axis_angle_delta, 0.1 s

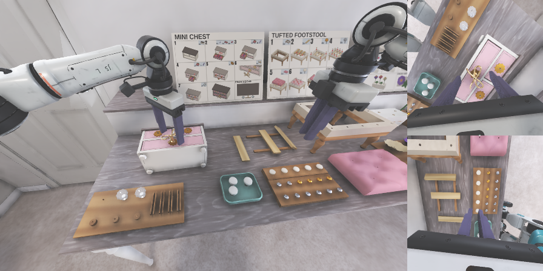R 471 -320 213, 1 0 -100, -100 0 -1, 17. L 518 116 162, 1 -1 -100, 65 76 0, 86. Base. Head 0 42. Camera 154 0 488, 74 0 -67, 0 -100 0

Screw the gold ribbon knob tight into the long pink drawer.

right position: 0.0 0.0 0.0
left position: 0.0 0.0 -0.3; rotation: 0.02 0.03 1.00 20.0
base: 0.0 0.0 0.0
